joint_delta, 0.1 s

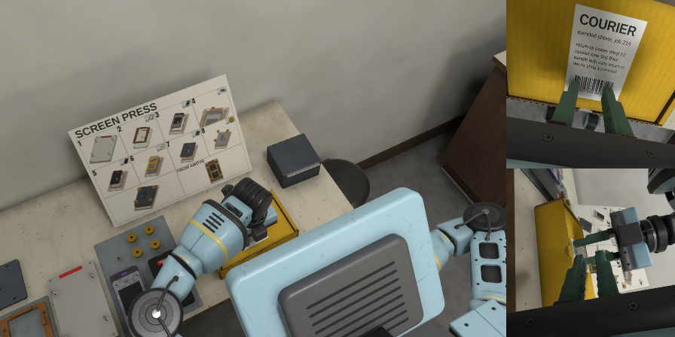R joints 102 50 -93 144 -21 -53 1, 462 -40 111, 75 66 -5, 7 -1 100, 14. L joints 137 9 -99 77 104 -86 68, 558 6 78, 0 0 -100, 3 -100 0, 30. Torso joints 293. Base. Camera 125 203 1148, 49 -23 -84, -45 -89 -2

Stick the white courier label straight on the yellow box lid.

L512505512502509484499500
